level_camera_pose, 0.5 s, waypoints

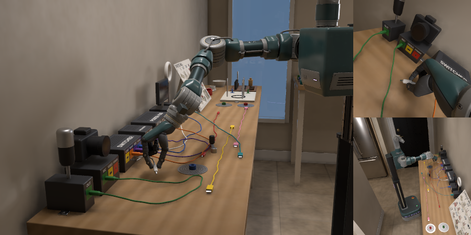R -76 407 1112, 0 98 -21, -100 0 -3, 1, tips 16 35 124, 16 57 125, 7 45 63, -10 43 56, -22 42 51. Base. Camera 454, 0 23 97, 100 2 0
R481602528500598479400500497001t500500500i500500500m500500500r500500500l500500500 B500500500

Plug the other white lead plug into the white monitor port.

R488596531485590460406499534000t500510497i501490496
